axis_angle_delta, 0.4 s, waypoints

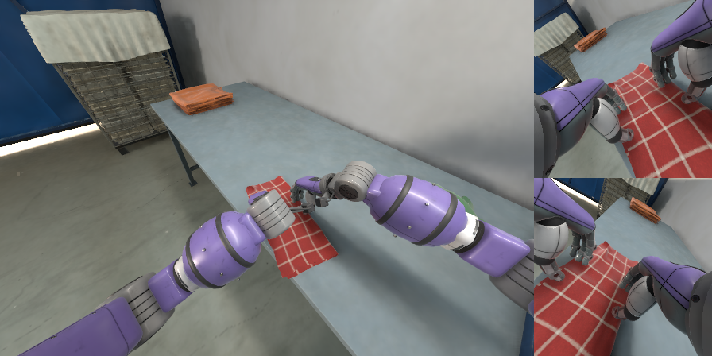R 519 -108 836, -4 11 -99, 88 48 2, 39, tips 15 20 124, 21 74 125, 4 74 125, -13 75 122. L 473 -5 836, 6 -10 -99, -94 -35 -2, 40, tips 15 -19 124, 21 -74 126, 4 -74 125, -13 -75 122. Base. Head 0 45. Camera 171 0 1305, 71 0 -71, 0 -100 0

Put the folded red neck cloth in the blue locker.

right position: 0.0 0.1 -2.0; rotation: 0.33 0.33 -0.89 1.4; gripper: 3.9; thumb: 0.0 0.0 0.0; index: 0.0 0.0 0.0; middle: 0.0 0.0 0.0; ring: 0.0 0.0 0.0
left position: 0.4 0.2 -1.8; rotation: -0.36 0.00 -0.93 1.3; gripper: 3.9; thumb: 0.0 0.0 0.1; index: 0.0 0.0 0.0; ring: 0.0 0.0 0.0
base: 0.0 0.0 0.0
